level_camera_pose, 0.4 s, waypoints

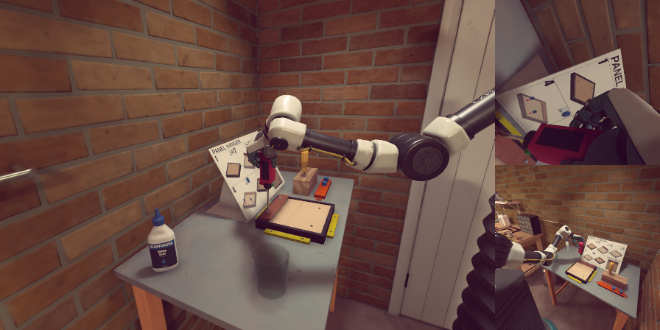R 49 228 732, 28 81 51, -89 3 46, 36, tips 14 20 124, 22 70 126, 4 70 125, -13 70 122, -27 69 109. Base. Camera 448, -1 30 95, 100 4 0
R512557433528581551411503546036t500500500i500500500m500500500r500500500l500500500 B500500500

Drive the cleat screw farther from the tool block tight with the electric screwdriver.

R513558433529582550411504546021t502544482i499476492m500487495r501494499l501497500
